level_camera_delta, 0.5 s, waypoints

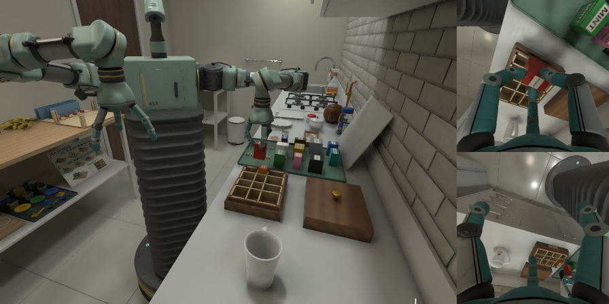R -289 250 603, 0 100 0, 49 0 87, 142, tips 0 -82 146, 71 41 146, -71 41 146. L 125 370 834, 0 100 1, 76 -1 65, 27, tips 0 22 146, 19 -10 146, -19 -11 146. Base. Camera 533, 1 44 90, 100 -1 0

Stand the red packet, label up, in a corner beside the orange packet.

R500500500500500500499t500500500i500500500m500500500 L468517484500499501485t500491496i490507495m513509493 B500500500
